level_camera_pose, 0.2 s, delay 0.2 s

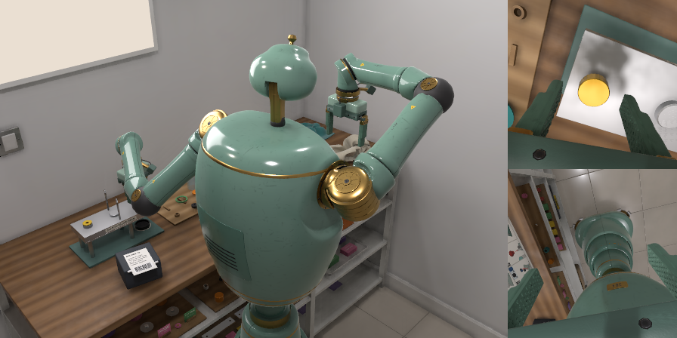R 257 668 1397, 0 100 0, 67 0 -74, 110. L -448 970 1571, 1 100 0, -65 1 -76, 61. Base. Camera 1113, -1 48 87, 100 3 0
R564667599500600500567500426110 L388742643501600500435501424061 B500500500

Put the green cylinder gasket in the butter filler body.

L395740653500600501491501400061
